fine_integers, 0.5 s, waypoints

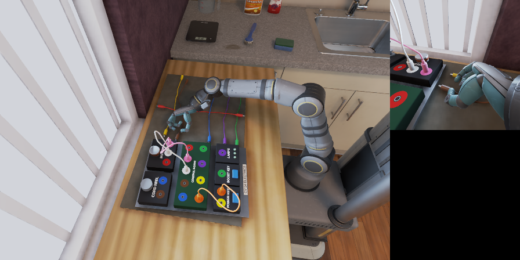R 589 -7 929, 8 67 -74, 99 -13 0, 10, tips 15 23 91, 14 56 91, 5 36 62. Base. Camera 448 507 1623, 9 -61 -79, -99 -14 -1
58947,-652,92895,-19183,-16902,-7384,1029,1457,2310,9062,1443,5566,9128,508,3634,6226,0,0,0

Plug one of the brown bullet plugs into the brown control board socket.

59177,592,90895,-19233,-16822,-7418,1046,1463,2313,9063,1416,5555,9125,504,3622,6197,28,1,0
